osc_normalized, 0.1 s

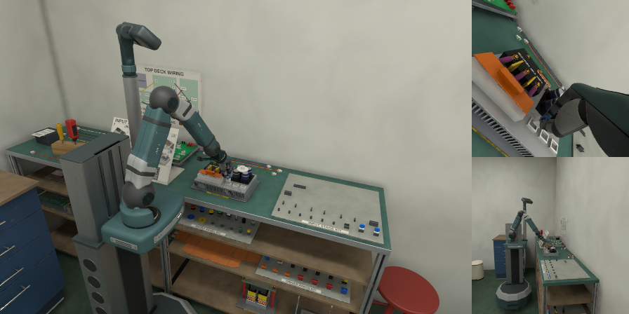R 216 484 100, 21 4 -98, 6 100 5, 0, tips 16 38 124, 16 55 126, 7 45 62. Base. Camera 676 -729 867, -29 84 -45, 94 35 4

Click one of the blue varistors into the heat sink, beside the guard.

[0.002, -0.001, -0.012, 0.000, 0.000, 0.000, 0.99, 0.000, 0.000, 0.000, 0.000, 0.000, 0.000, 0.000, 0.000, 0.000, 0.000, 0.000, 0.000]
